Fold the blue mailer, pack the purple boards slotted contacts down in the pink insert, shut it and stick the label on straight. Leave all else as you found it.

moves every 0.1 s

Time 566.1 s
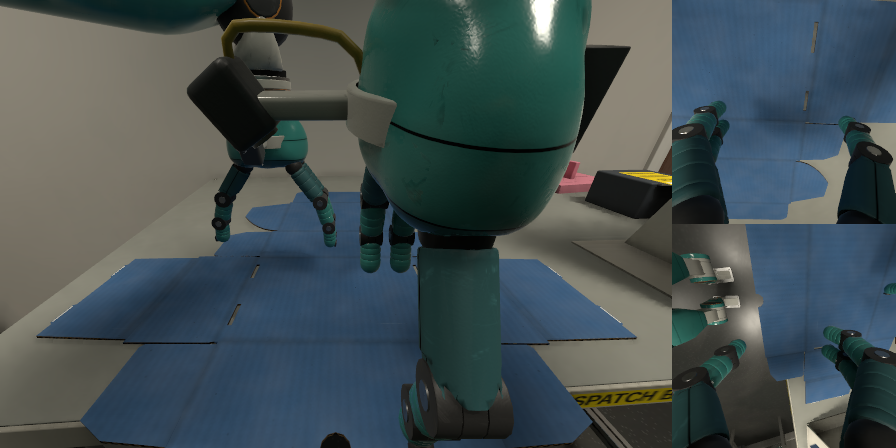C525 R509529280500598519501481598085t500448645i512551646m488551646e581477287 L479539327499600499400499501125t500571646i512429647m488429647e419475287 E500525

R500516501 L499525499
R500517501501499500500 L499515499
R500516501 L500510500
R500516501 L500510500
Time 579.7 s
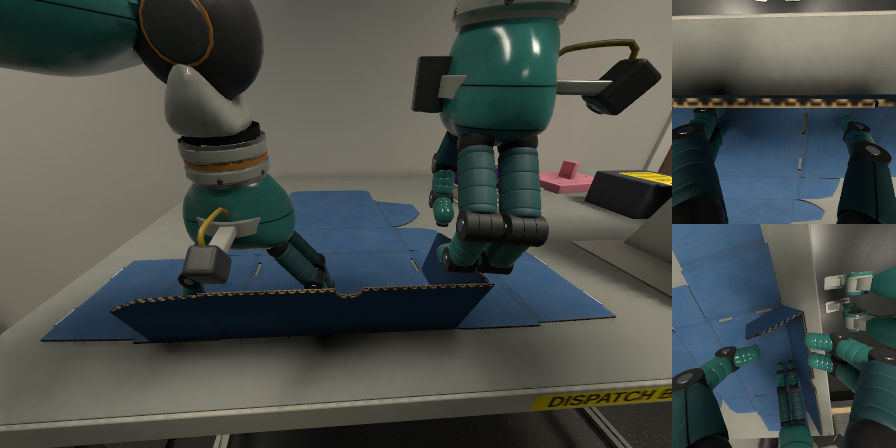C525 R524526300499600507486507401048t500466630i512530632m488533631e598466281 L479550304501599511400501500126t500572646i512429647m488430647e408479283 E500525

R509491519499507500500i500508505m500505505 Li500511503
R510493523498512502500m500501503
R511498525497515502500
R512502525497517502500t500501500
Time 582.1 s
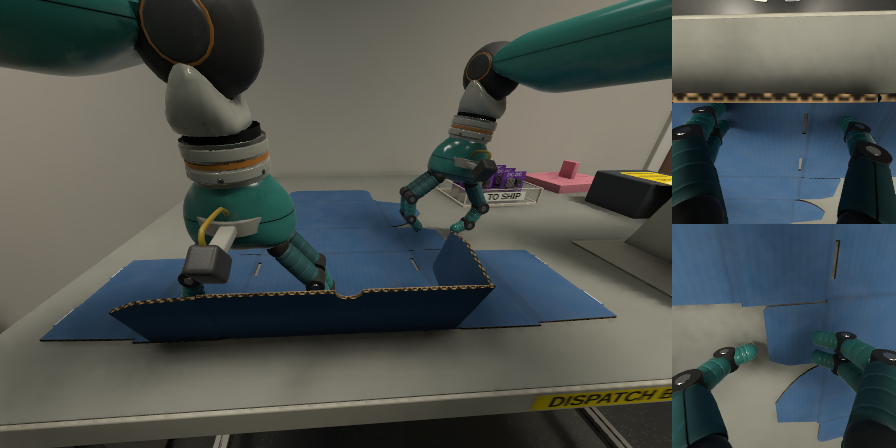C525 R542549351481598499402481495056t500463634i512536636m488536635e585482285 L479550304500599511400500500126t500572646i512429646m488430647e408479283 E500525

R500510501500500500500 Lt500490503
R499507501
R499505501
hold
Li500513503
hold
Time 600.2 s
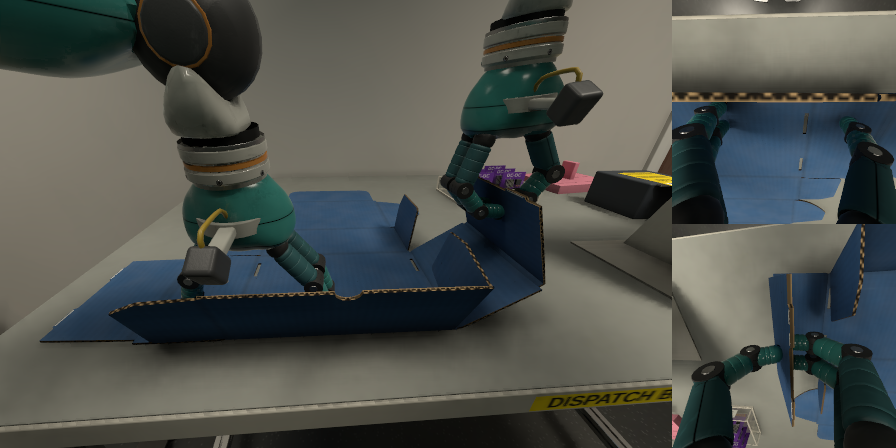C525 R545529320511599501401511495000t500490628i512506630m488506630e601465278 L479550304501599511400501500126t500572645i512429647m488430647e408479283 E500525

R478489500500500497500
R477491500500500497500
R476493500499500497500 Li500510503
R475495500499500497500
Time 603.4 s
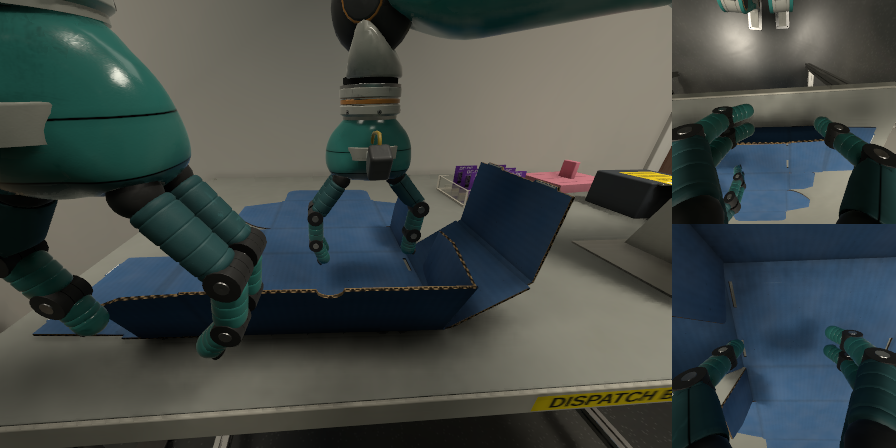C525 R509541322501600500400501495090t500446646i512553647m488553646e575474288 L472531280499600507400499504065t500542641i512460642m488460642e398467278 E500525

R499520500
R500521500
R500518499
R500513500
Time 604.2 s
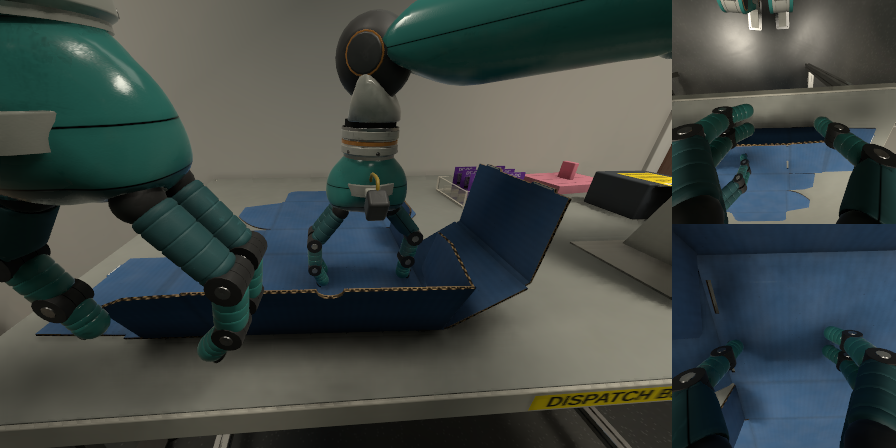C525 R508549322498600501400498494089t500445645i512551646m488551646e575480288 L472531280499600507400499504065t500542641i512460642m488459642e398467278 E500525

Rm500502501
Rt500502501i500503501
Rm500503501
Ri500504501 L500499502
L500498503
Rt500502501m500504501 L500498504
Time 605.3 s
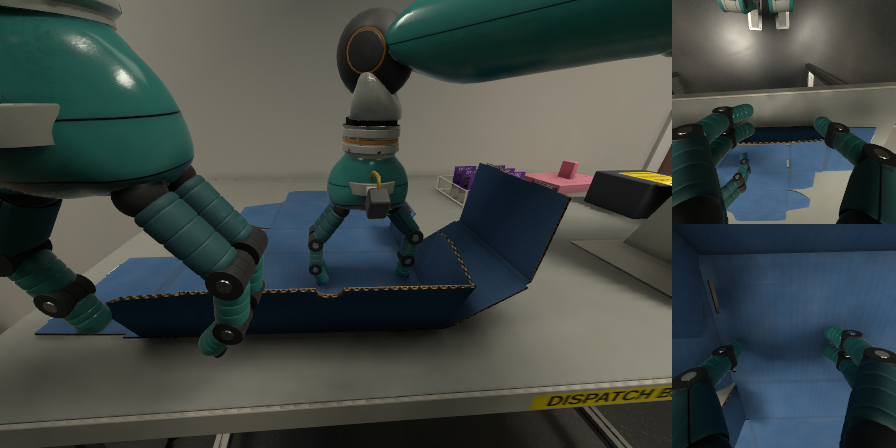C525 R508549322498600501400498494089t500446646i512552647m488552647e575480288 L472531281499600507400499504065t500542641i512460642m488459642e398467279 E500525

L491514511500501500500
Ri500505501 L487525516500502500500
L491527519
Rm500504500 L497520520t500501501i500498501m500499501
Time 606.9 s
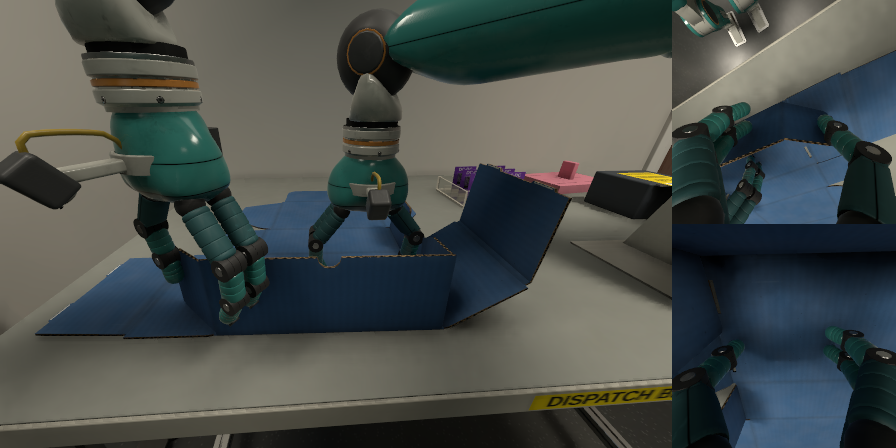C525 R508549322498600501400498494089t500446645i512553646m488553646e575480288 L468539299500600502412499547074t500547646i512456646m488456647e398470279 E500525

L502501506500512500500t500497499i500504500m500503500
Rt500500501 L503501506500512500500t500490499i500509499m500508500
L503501506500512500500t500499499i500500499m500500499
Rm500504501 L503502506500512500500t500498494i500501495m500500496
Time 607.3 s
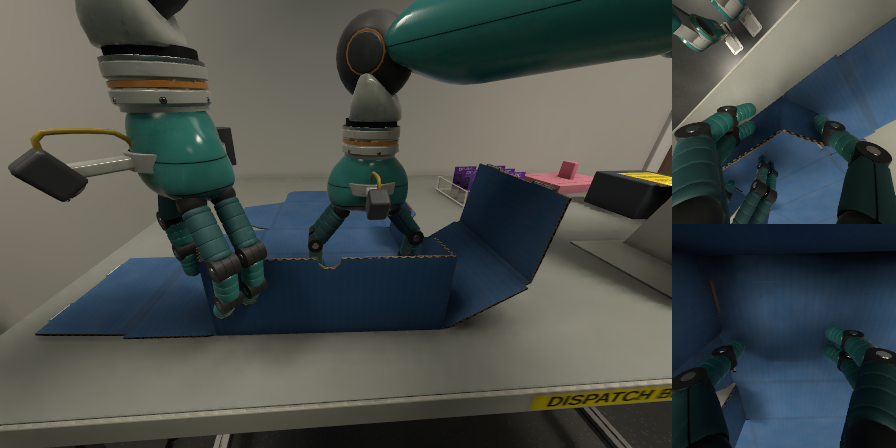C525 R508549322499600501400499494089t500446645i512553646m488553646e575480288 L470539301500600502423499564065t500542644i512461645m488460646e400470279 E500525

L504502505500511500500t500496500i500501500m500502500
L504502504500510500500t500486499i500509500m500510500
Ri500506501 L504502504500510501500t500481499i500513501m500514500
L504503504500511501500t500480497i500514499m500516499
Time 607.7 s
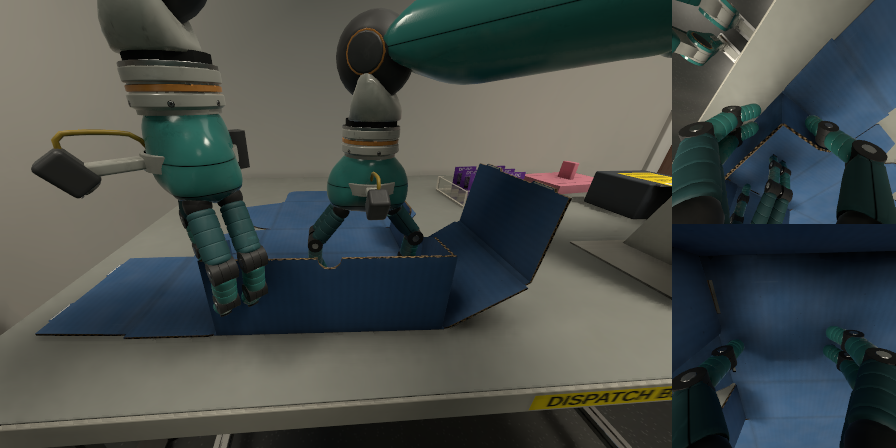C525 R508549322498600501400498494090t500446646i512554646m488553646e575480288 L472539302500600502435498576045t500529643i512470644m488465645e402471280 E500525

L503504504500510500500t500485497i500511499m500516498
L503504504500509500500t500490495i500507496m500515495
Rm500505500 L503505504500509500500t500495497m500514495
Ri500505500 L503505505500509500500t500497497
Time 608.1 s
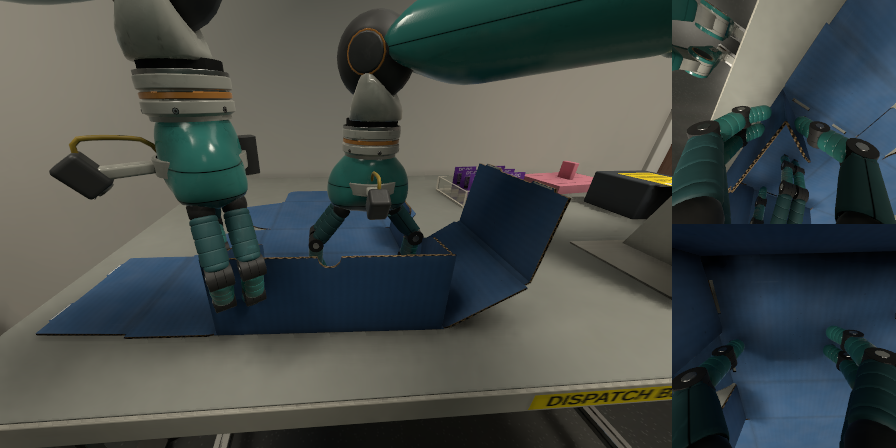C525 R508549322498600501400498494090t500446646i512554647m488553647e575480288 L473540303500600502447499585027t500520639i512479640m488472643e403472281 E500525

L503505505500509501500m500510496
Ri500504500 L503505505500509501500t500499498i500500499
L504506505500510500500
L505506505500510500500i500500499m500506498
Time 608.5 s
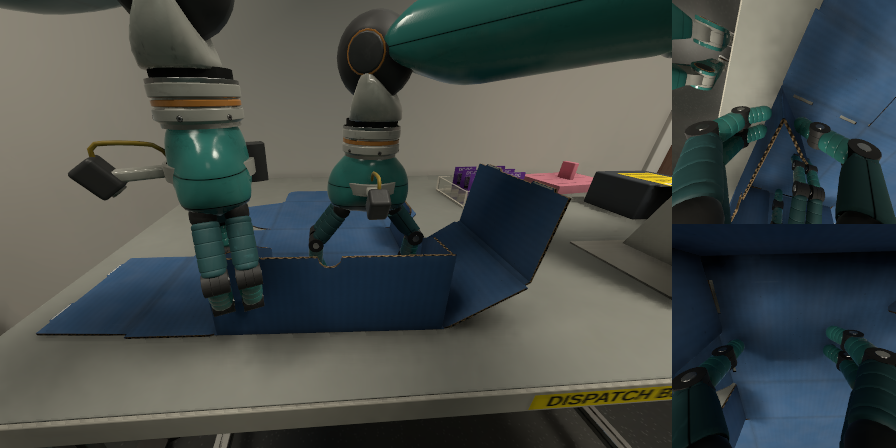C525 R508549322498600501400498494090t500446646i512554647m488553647e575480288 L475542303500600501462499592025t500519637i512479639m488475640e404472282 E500525

L505504504500513501500t500500499i500500499
Ri500504500 L506503502501516501500e506497503
L506502501500517500500
L505501500500517500500t500496495i500504487m500508486
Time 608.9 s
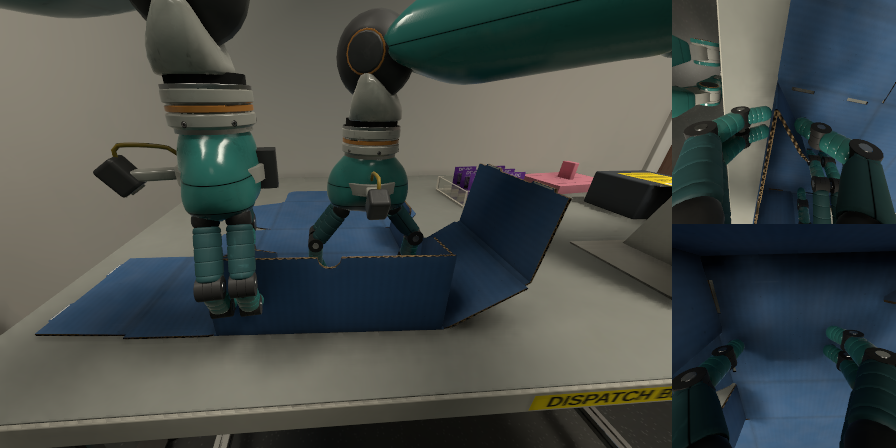C525 R508549322498600501400498494090t500446646i512554647m488553647e575480288 L476542303500600502482498598024t500520637i512479639m488477640e406472283 E500525

Ri500503500 L505501499500518500500t500496488
L504501498500519500500t500491485i500508489m500510488
L503500498500518500500t500494490i500505496m500504497
L502501498499516501500t500497496i500506497
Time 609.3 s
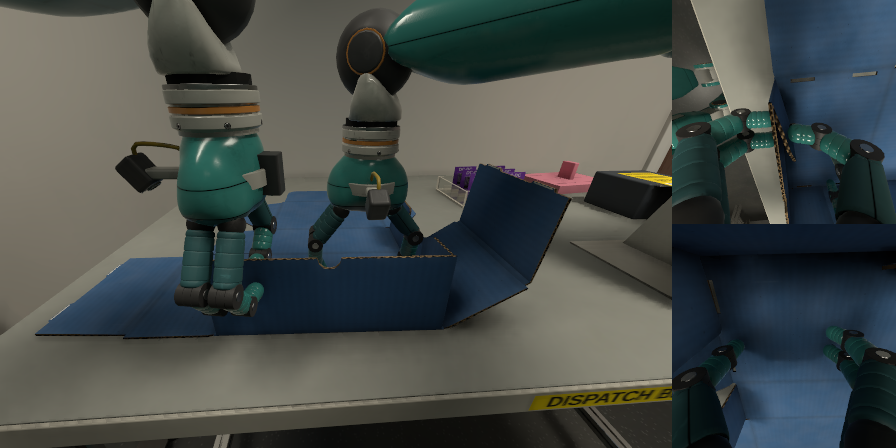C525 R508549322498600501400498494090t500446646i512554647m488553647e575480288 L478542301500600502513498599010t500512623i512484627m488486627e407472283 E500525

L502501498499513501500t500504504i500502499m500499500
L501501499500510500500t500499505i500508499m500505500
Ri500502500 L500501500500506500500t500501506i500506500m500502502
Rm500506500 Lt500501503i500504500m500500503
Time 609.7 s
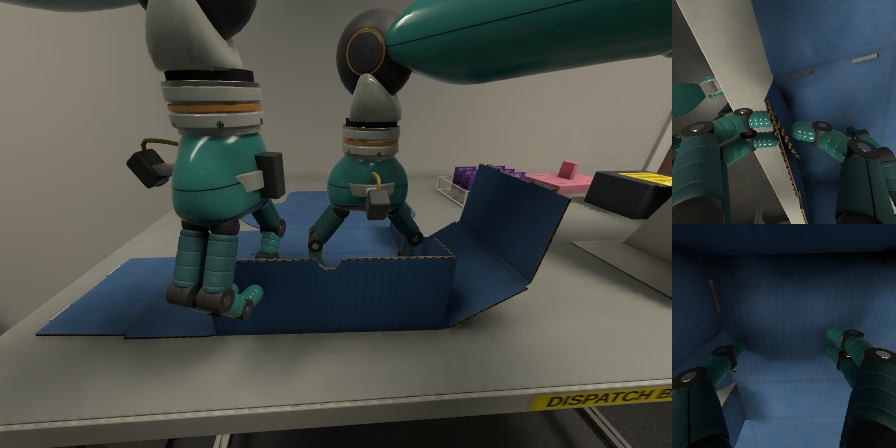C525 R508549322498600501400498494090t500446646i512554646m488553647e575480288 L479542300500600502525498597010t500514629i512486628m488488628e408472284 E500525

hold
Lt500499500i500503500m500500501
L500502502t500499500
Li500502501m500500501
L500501503500498500500i500501500
L499500503500494500500t500500499m500499500
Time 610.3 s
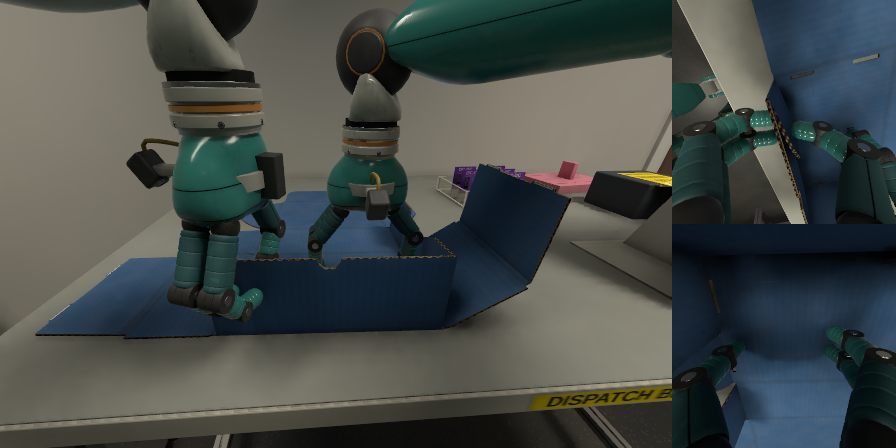C525 R508549322498600501400498494090t500446646i512554646m488553646e575480288 L479542300500600502524498597011t500515629i512486629m488487630e408472284 E500525

Ri500501501 L498499504500490499500t500501500i500499499
L498498504501488499500t500503500i500498499m500497499
L498496504501488500500t500501500i500500499m500499500
L498493504501489500500t500501500i500500499m500498500
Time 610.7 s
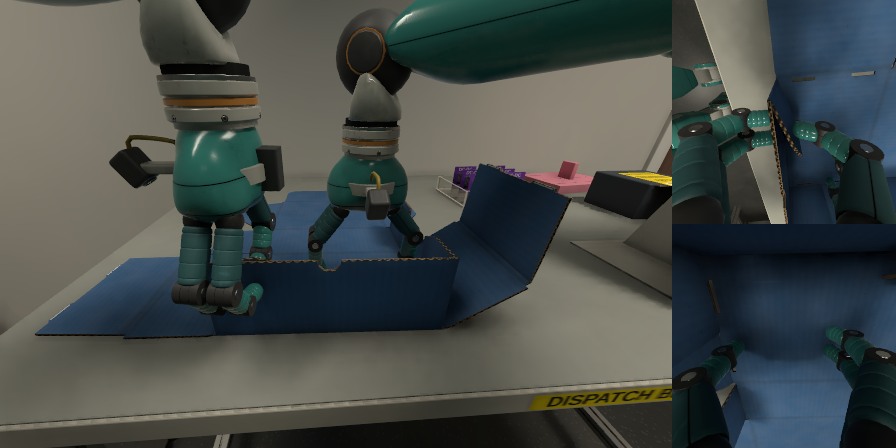C525 R508549322498600501400498494090t500446646i512554646m488553647e575480288 L478541301500600504508496600016t500517630i512483629m488485630e407471283 E500525

L498491504501489500500t500508500i500493500m500492501
L498490503501489499500t500511500i500490500m500489500
Ri500500501 L498488502501489499500t500508501i500492501m500493500e497489499
L496480500501486499500t500512499i500490501m500488499
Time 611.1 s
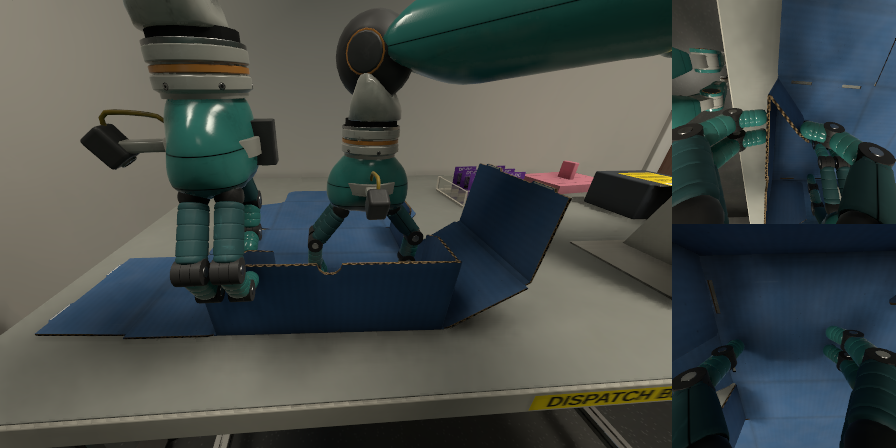C525 R508549322498600501400498494090t500446646i512553647m488553647e575480288 L477536301500600506490494599034t500526630i512475630m488475631e406468283 E500525

Rt500501500 L495474501501486499500t500507499i500496501m500493499
Rm500506500 L494479506t500509503i500490507m500486504
L492488513499496500500t500504504i500493505m500493505
L489492519499492499500m500497504
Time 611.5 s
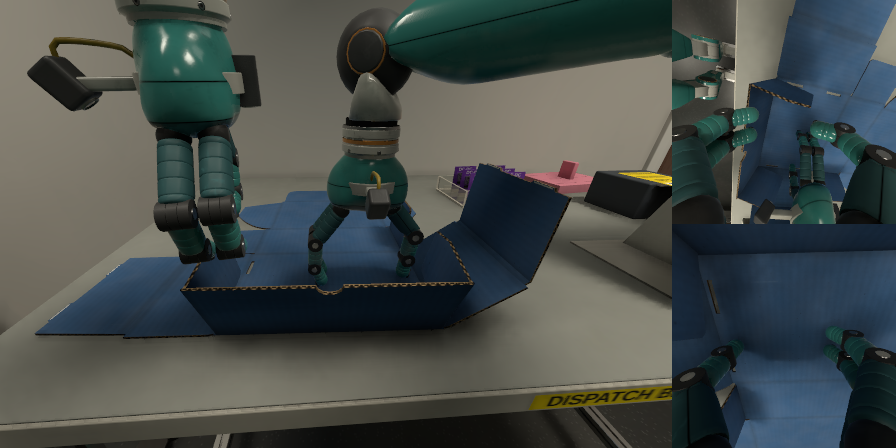C525 R508549322498600501400498494090t500446645i512553647m488553647e575480288 L475526303500600507476493597055t500536632i512466635m488463634e404463281 E500525

L487494523498487498500
Rt500502501 L486498524497484498500m500502501
L486503525497483497500
Ri500500501 L487506524498482497500t500501501
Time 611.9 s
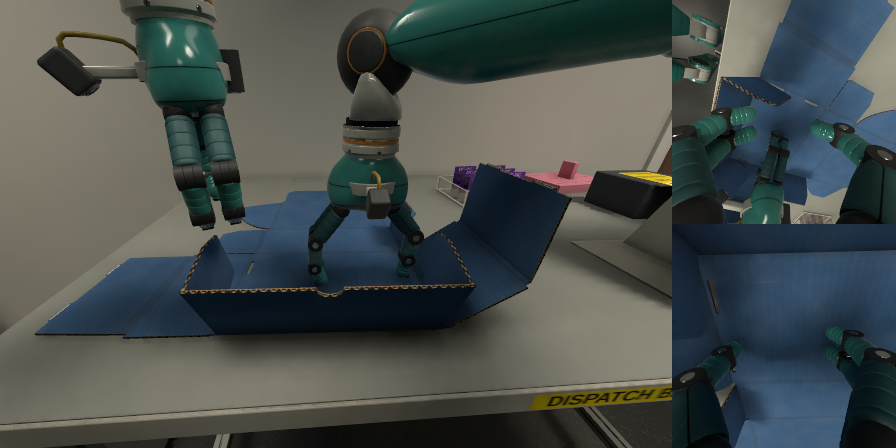C525 R508549322498600501400498494090t500446645i512553647m488553647e575480288 L470525312502600504458497591055t500536634i512464635m488464635e401463280 E500525

L487506524498482497500
Ri500499501 L486507525498482497500
L486507525498482497500
L487507524497482497500
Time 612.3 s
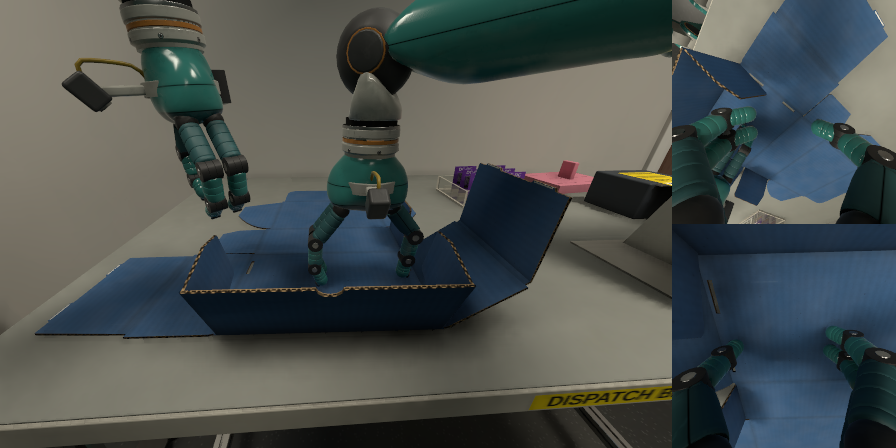C525 R508549322498600501400498494090t500446645i512553647m488553647e575480288 L463527323506600502432503573056t500537634i512464635m488464636e400466279 E500525

L487507524497482498500
L487507524498483498500e502502501
L487507524498482497500e502502501
L487507524498482497500
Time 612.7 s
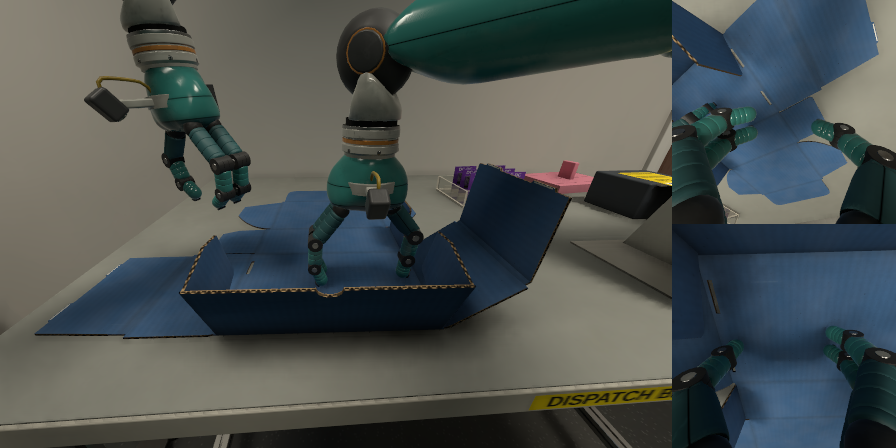C525 R508549322498600501400498494091t500446645i512553647m488553647e575480288 L458530331509600500416508554056t500537634i512464635m488464636e401467280 E500525

L487510524498482497500
L489513523498482497500
Rt500503501 L492516521497483497500
L496519520498483497500
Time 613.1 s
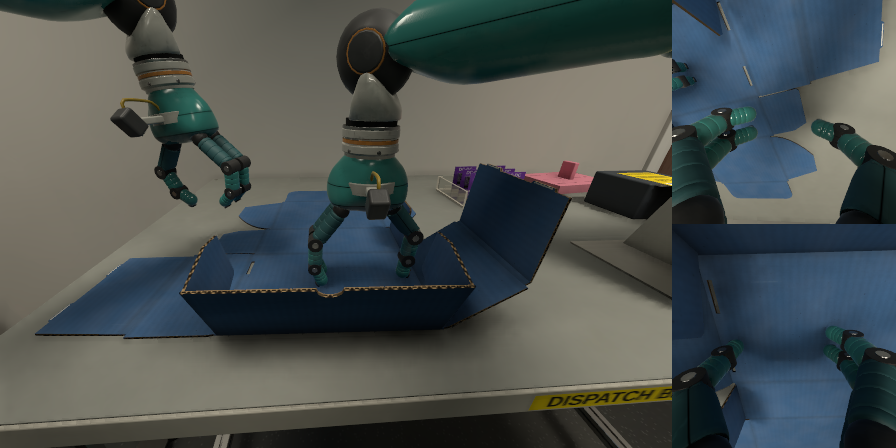C525 R508549322498600501400498494091t500446645i512553647m488553647e575480288 L453534341514599499405514529056t500537634i512464635m488464636e403471281 E500525

Ri500498500 L498522518498482498500
L501524514498482498500
L503523512498484497500
Ri500498501 L502520510499491498500
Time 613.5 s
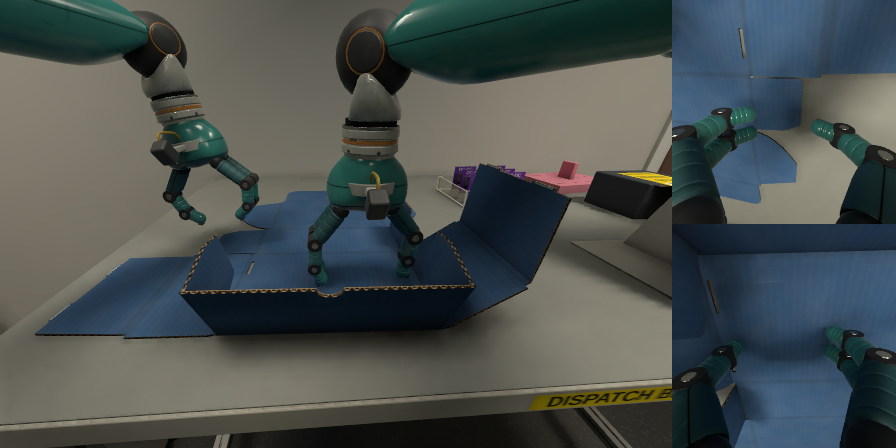C525 R508549322498600501400499494091t500446646i512553646m488553646e575480288 L453544348519598500402519499056t500537634i512464635m488464636e408477283 E500525

L502517508500497500500
L501514505
L500512502
Rm500505500 L499510501
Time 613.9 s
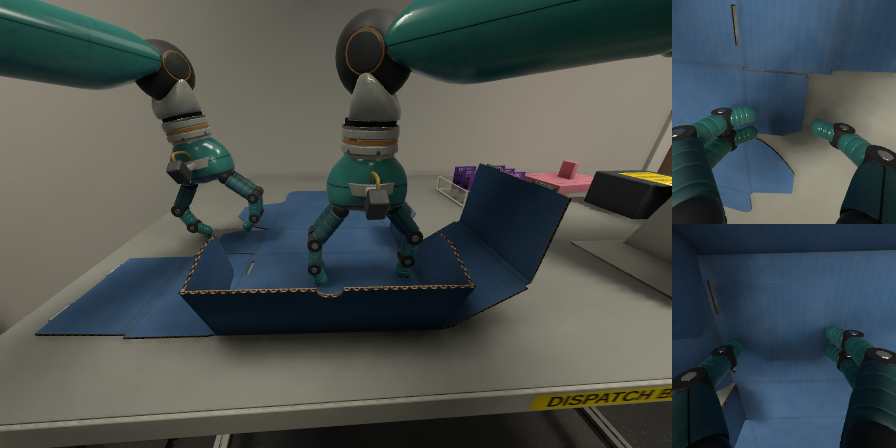C525 R508549322498600501400498494091t500446646i512553646m488553646e575480288 L453550349519598501402519496056t500537634i512464635m488464636e410481284 E500525

L500508501
hold
Ri500497501 L500502502
hold
Rt500504501
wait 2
Rm500505501 L500503502
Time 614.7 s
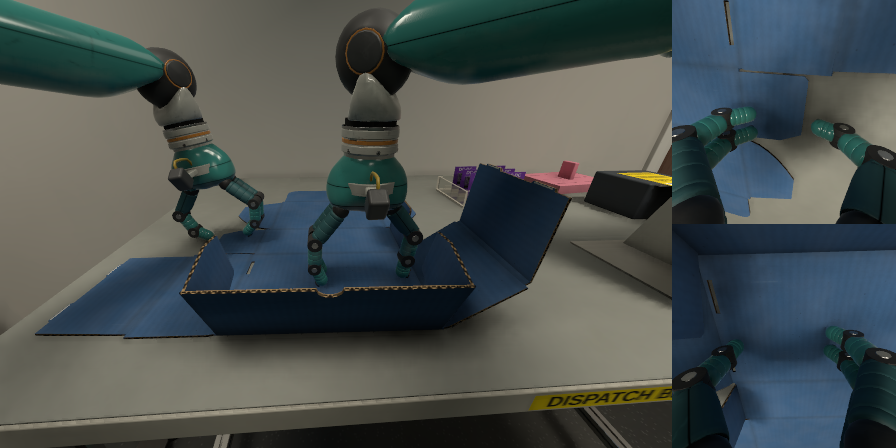C525 R508549322498600501400499494091t500446646i512553646m488553646e575480288 L453552349519598501402519497056t500537634i512464635m488464636e410482284 E500525

L500504501e500498501
hold
hold
Ri500497501 L504503502
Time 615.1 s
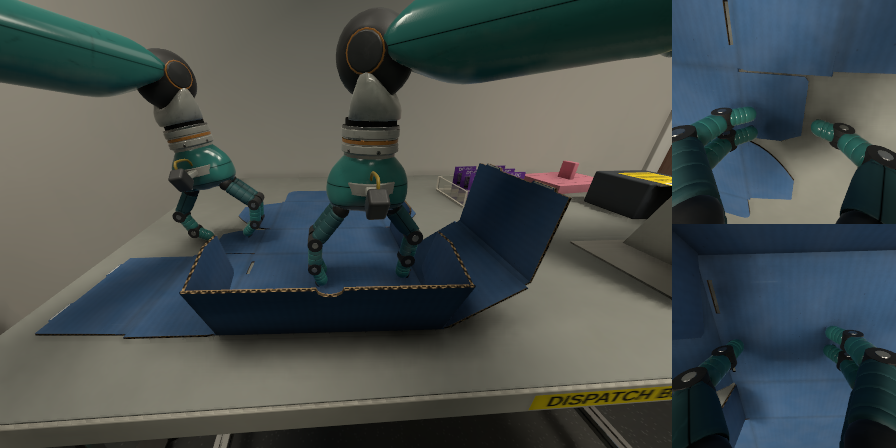C525 R508549322498600501400498494090t500446646i512553647m488553647e575480288 L453552349519598501402519497055t500537634i512464635m488464636e410481284 E500525

L508502503
Rm500505500 L509502503
Ri500497501 L508502503t500500501
L507502502
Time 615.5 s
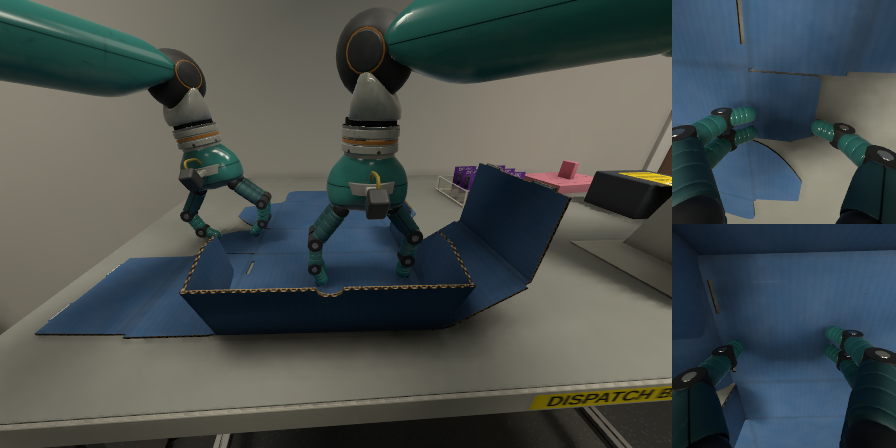C525 R508549322498600501400498494090t500446646i512553647m488553647e575480288 L456552350518598501402518497056t500537634i512464635m488464636e413481285 E500525

L507502502
Rt500505500 Lt500498500
Lt500494497i500504495m500504495
L499507501500500498500t500491495i500505495m500505495
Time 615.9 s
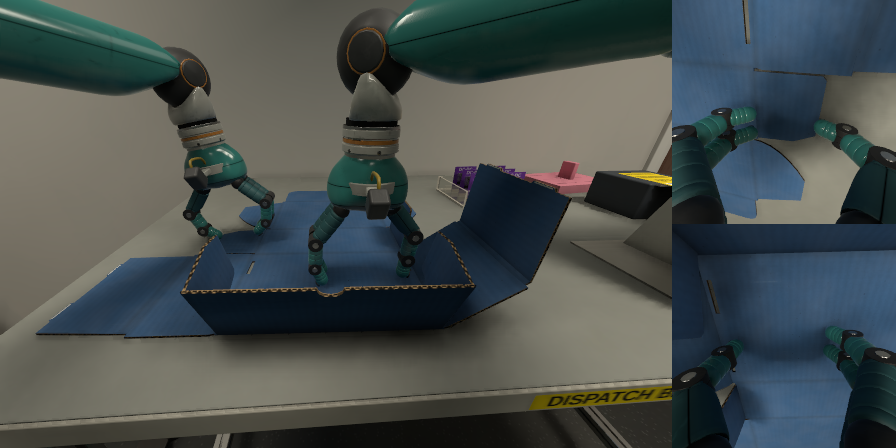C525 R508549322498600501400498494090t500446645i512553647m488553647e575480288 L457552350518598501402518496057t500540634i512465634m488466635e414481285 E500525

Ri500496501 L496510501500500497500t500492495i500505496
L497508501499500496500t500496501i500500501m500500501
L501504501t500493502i500503502m500503502
L503501501500501497500t500490501i500506500m500507500
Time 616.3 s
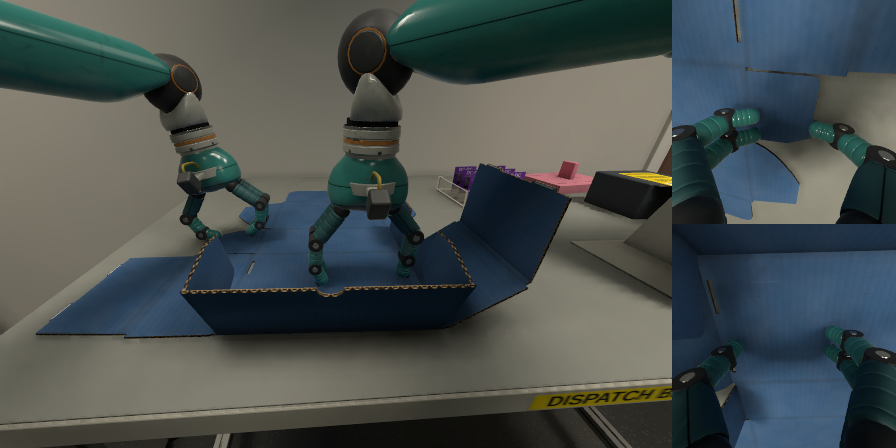C525 R508549322498600501400498494091t500446645i512553647m488553647e575480288 L456553350521598501402521496048t500534631i512469632m488469632e412482284 E500525

L504500501500501496500t500493501i500504500m500504500
L505498501500500496500t500497501i500499500m500499500
L507496501500500496500t500498497i500497499m500497499
Rt500506501 L507495501t500496495
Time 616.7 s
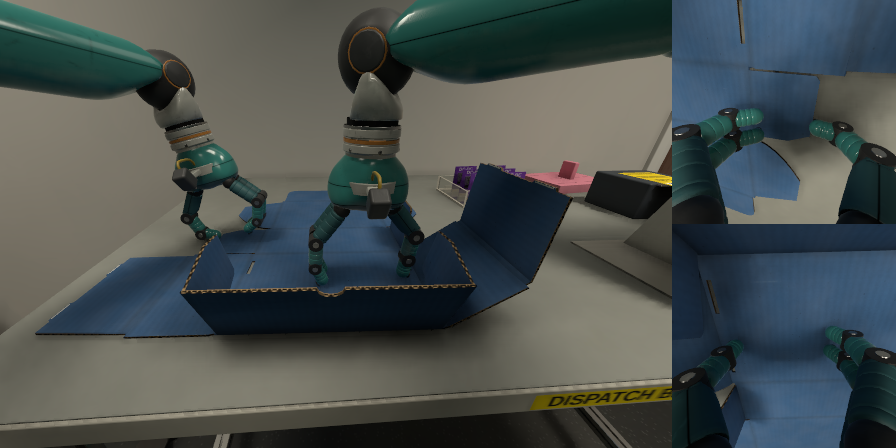C525 R508549322498600501400498494091t500445645i512553647m488553647e575480288 L456551350525597502403525496048t500536634i512471632m488471632e410482284 E500525

L506494501t500494494
L506493501t500492494
L507493501499501498500t500491496
L508493501t500491497
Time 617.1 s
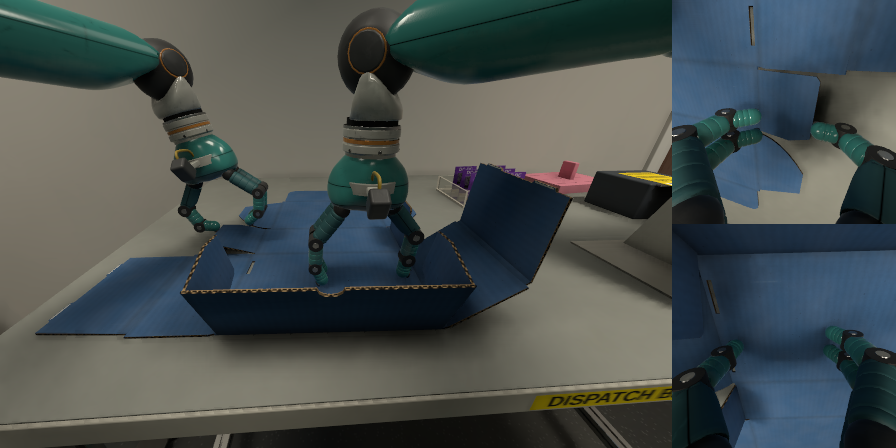C525 R508549322498600501400498494090t500445645i512553647m488553647e575480288 L456548350525597502403525496048t500535629i512470631m488471631e410481284 E500525

Rt500506502 L508493501500500498500t500491498
L510493501t500490498
L511494501t500490499
Rt500507501i500496501 L513496501
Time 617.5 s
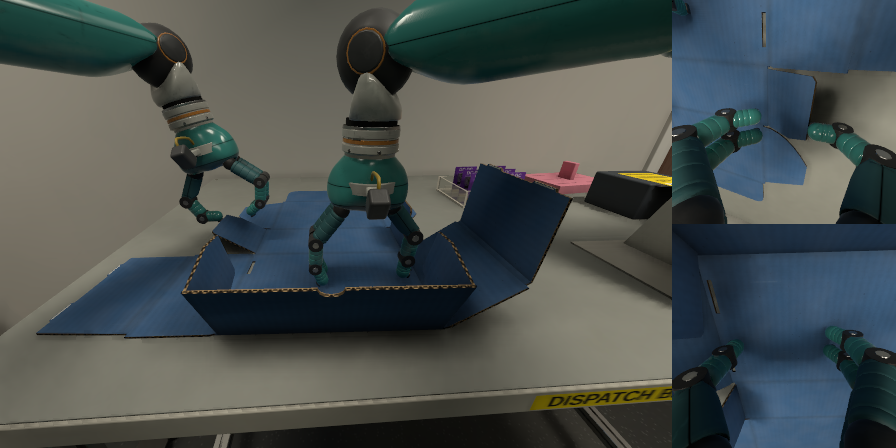C525 R508549322498600501400499494090t500445646i512553647m488553647e575480288 L458544350526596502404526496045t500532627i512470631m488470631e410479284 E500525

L514499501
L515500501499501500500t500493502
L516500501
Rt500507500 L518499501
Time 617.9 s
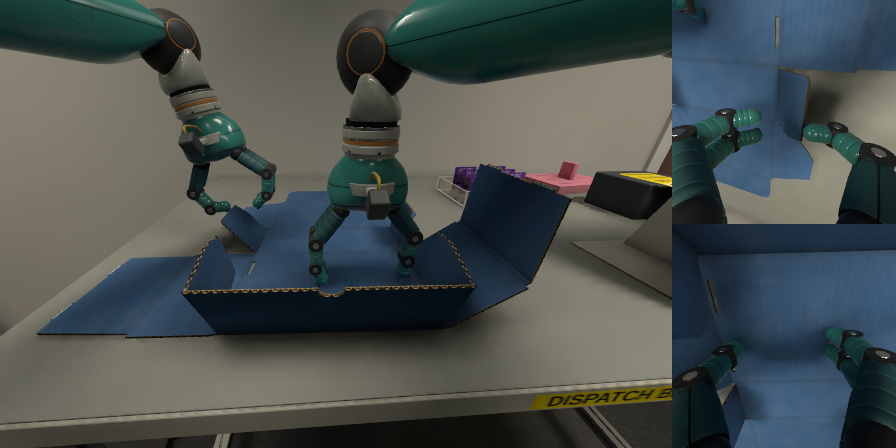C525 R508549322499600501400499494090t500446646i512553647m488553647e575480288 L461541350525597502403525496039t500526625i512470631m488470631e412477285 E500525

L519500501499501498500t500498505
L518501501499500497500t500501507e506499503
Ri500495501m500504500e497503500 L517502501500500497500t500505508e505499502
L516503501500500497500t500508508
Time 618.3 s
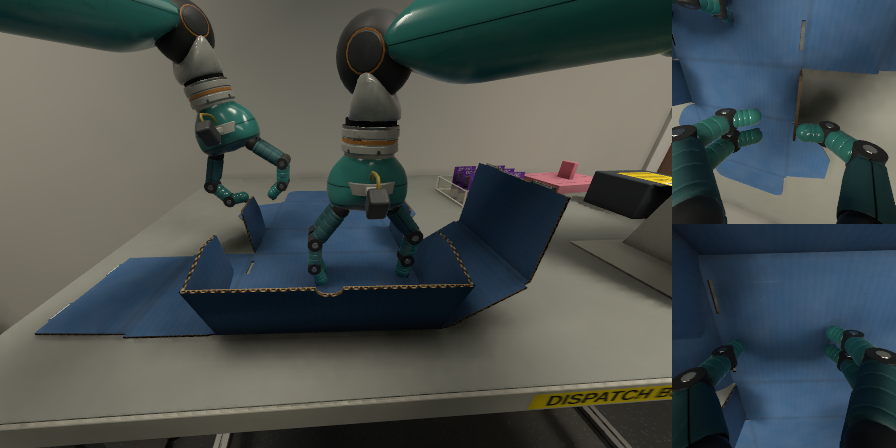C525 R508549322498600501400498494090t500446645i512554646m488554647e575480289 L468537350528596502404528496033t500520625i512470631m488470631e415476286 E500525

L516505501t500511508
L516509501499500500500t500513508
Ri500494501 L515512502499500503500t500512505
L515507503500500507500t500507501
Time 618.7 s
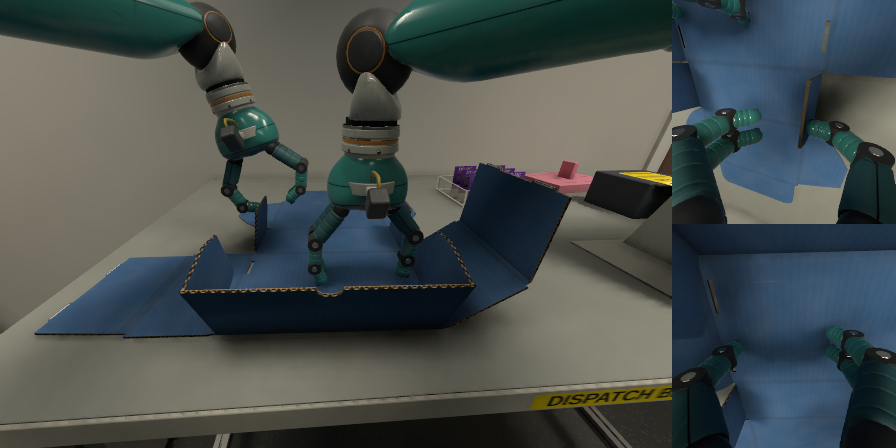C525 R508549322498600501400498494090t500446645i512554646m488553646e575479288 L474539350528596501404528496044t500531633i512470631m488470631e420477288 E500525

L514507502500500511500t500503499
L513509502500500513500
Rm500503500 L512510502500500512500t500498498
L511511502499500508500t500497497
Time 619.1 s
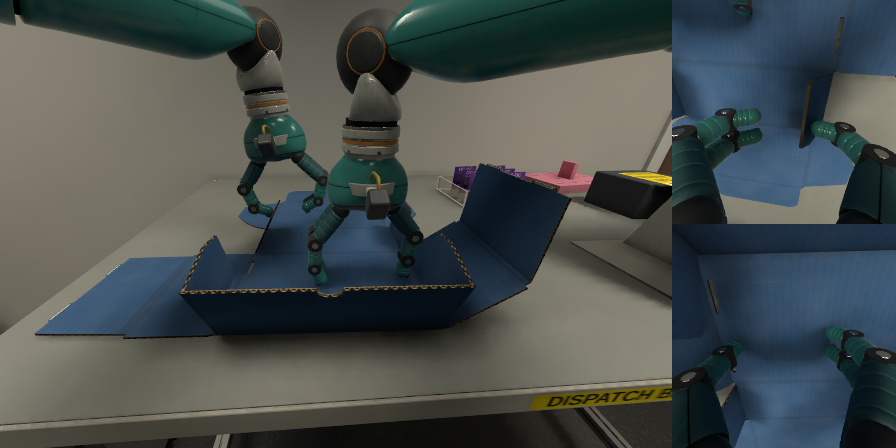C525 R508549322498600501400498494090t500446645i512554646m488553646e575479288 L479542351512599501401512496049t500537633i512470631m488470631e433475290 E500525

L510512502t500496497
L509512501500500500500t500496497
Ri500493502 L507512501500500498500t500496498
L505512502500500497500
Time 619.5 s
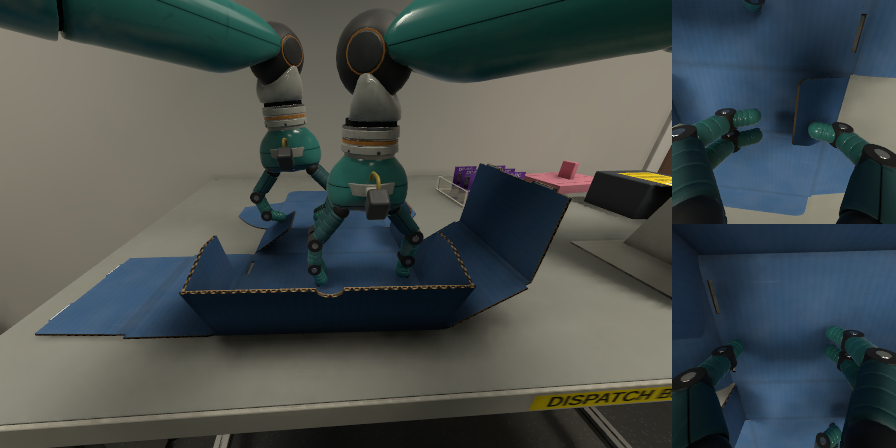C525 R508549322498600501400498494090t500446645i512553646m488553646e575479288 L484547351509600500400509496045t500532629i512470631m488470631e438478290 E500525

L505511502500500496500t500497499
L504510502500500495500
L502511502500500495500
Rm500502500 L501512501500500496500
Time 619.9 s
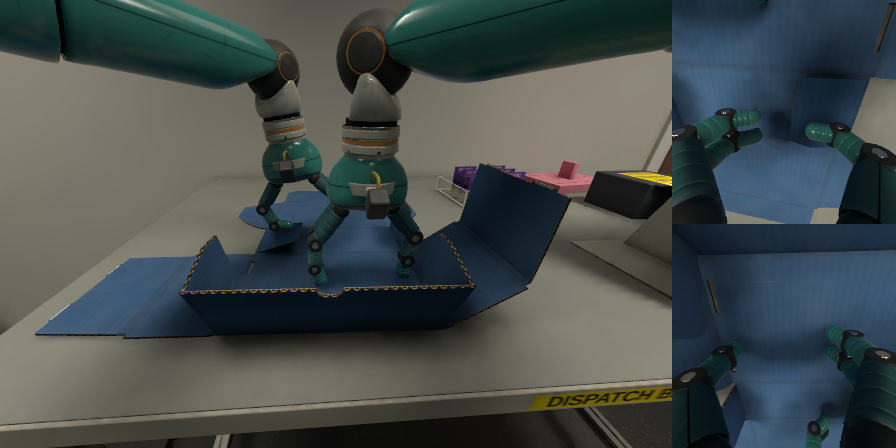C525 R508549322498600500400498494091t500446645i512553646m488554646e575479288 L486550351515599501401515496042t500530628i512470631m488470631e437481290 E500525

Rt500507501 L501509502t500500501
L498496504499500503500
L495483506499500507500
Rm500501500 L489479503500500511500t500501502e506479503
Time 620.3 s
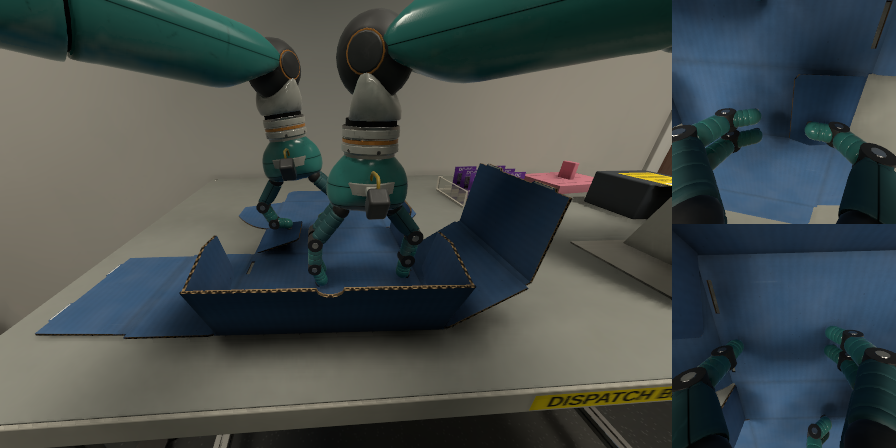C525 R508549322498600500400498494091t500445645i512553647m488554646e575479288 L485548352512599500401512496042t500530629i512470631m488470631e439479290 E500525

L483480497500500512500t500501501
L482474494499500508500
L484471493
L491481496
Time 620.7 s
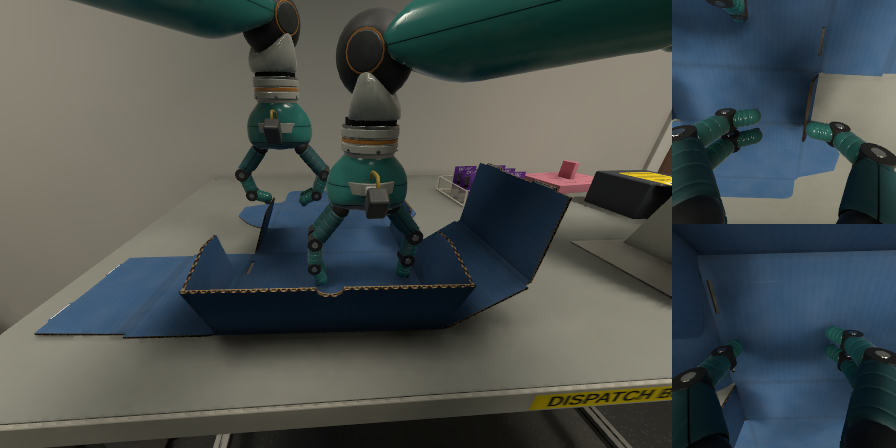C525 R508549322498600500400498494091t500445645i512553647m488554646e575479288 L478536349500600501400500496043t500531630i512470631m488470631e433470290 E500525

Rm500500501
hold
Rt500508501 L500502502
hold
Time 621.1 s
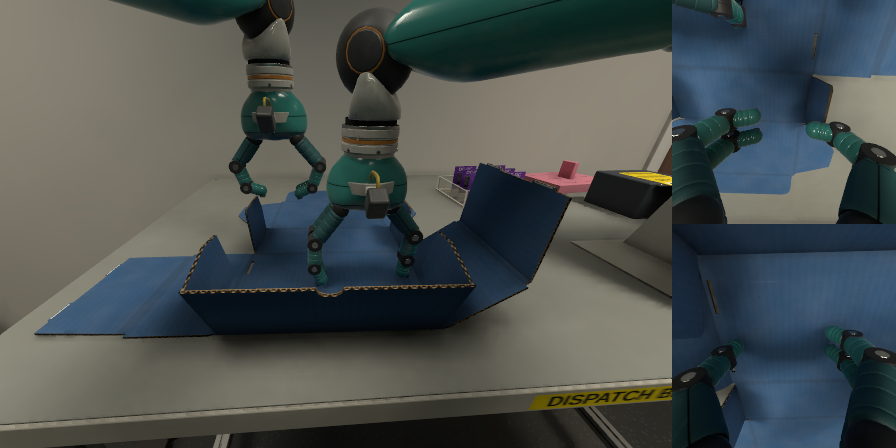C525 R508549322498600500400498494091t500445645i512553647m488554647e575479288 L477534348500600500400500496043t500531630i512470631m488470631e432469290 E500525

hold
Rm500499500
hold
L499501502t500504503i500494505m500494505
Rt500509501i500494501 L498497502t500508510i500486516m500485516
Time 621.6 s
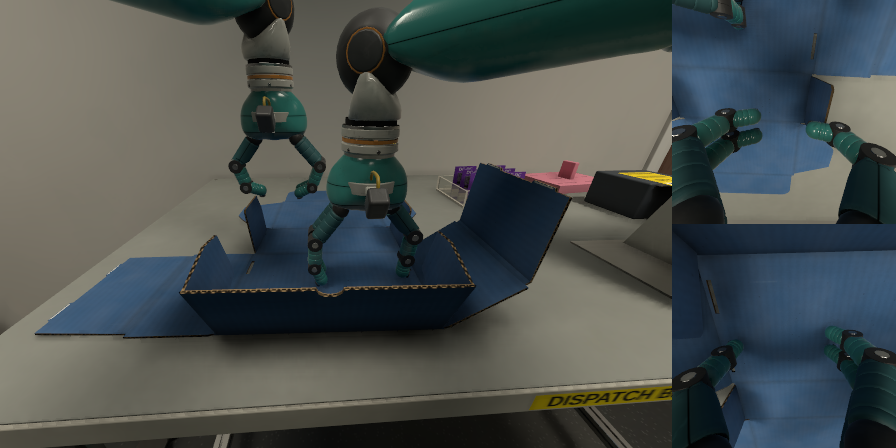C525 R508549322498600500400498494091t500445645i512553647m488554647e575479288 L477534348500600500400500496045t500531630i512469632m488469632e432469290 E500525

L497494502499498498500t500520515i500479515m500478515
L495492502495493495500t500525512i500477509m500477509
L493492502492489493500t500526506i500480502m500480502
L492493502491487492500i500486500m500486500
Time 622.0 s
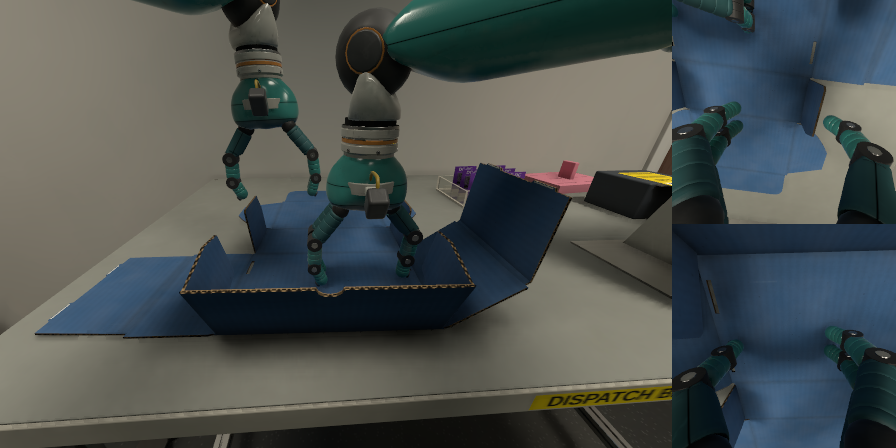C525 R508549322498600500400498494091t500445645i512553646m488554646e575479288 L475530348506600494401506487098t500558646i512442647m488442647e431469290 E500525

Rm500498500 L491494503491486491500
L489496503491486491500
Rm500498501 L488497502490486491500
L488499503490486491500
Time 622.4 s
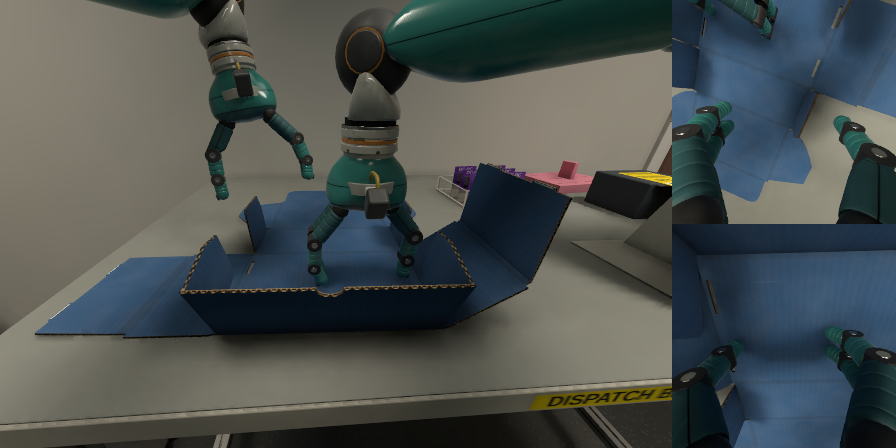C525 R508549322498600500400498494091t500445645i512553646m488554646e574479288 L471528348520597485407514467114t500566646i512435647m488435647e429470290 E500525

Rt500510501 L487500503491487491500t500501500
L487501502491487491500
Rm500497501 L487501502491486492500
L487502502491486492500
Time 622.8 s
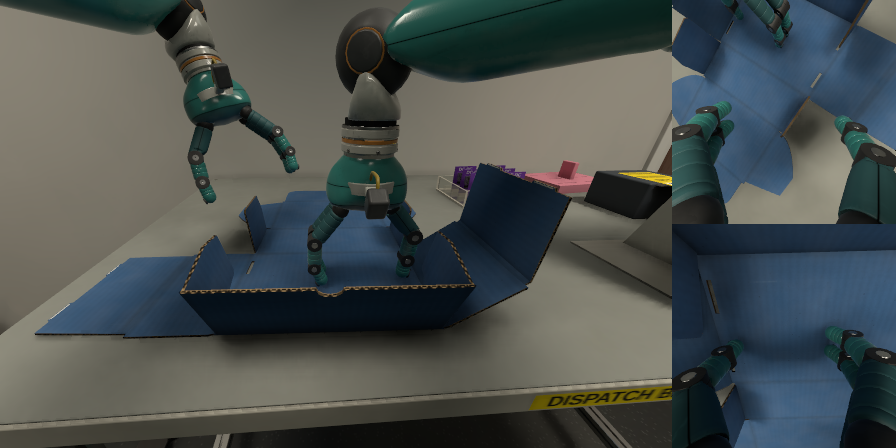C525 R508549322498600501400498494091t500445645i512553646m488554646e575479288 L466527349537590478418521446115t500567646i512435647m488435647e427473289 E500525

L487502503491486491500
L487502503491486491500
L487503502490486491500
Ri500494502m500496501 L487503502490486491500
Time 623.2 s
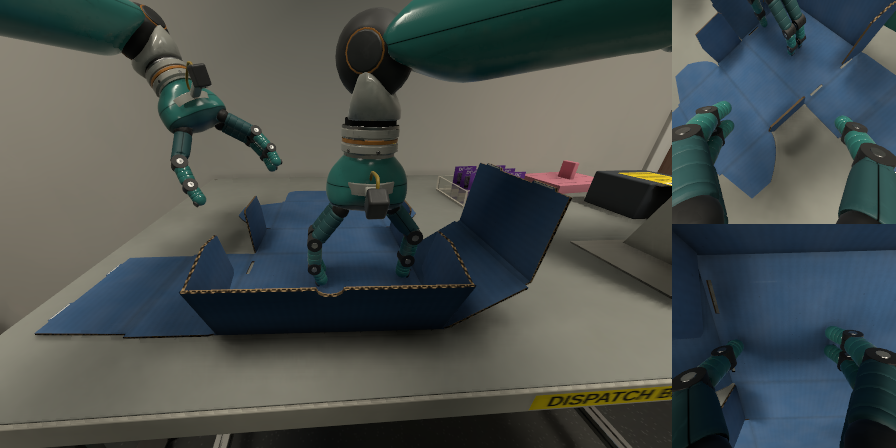C525 R508549322498600501400498494091t500445645i512553646m488554646e575479288 L460527349556579476438521425115t500567646i512435647m488435647e425477289 E500525

L491506502491487491500
L496509501491487491500
L502511501491486491500
Rt500511502 L506511501491486491500
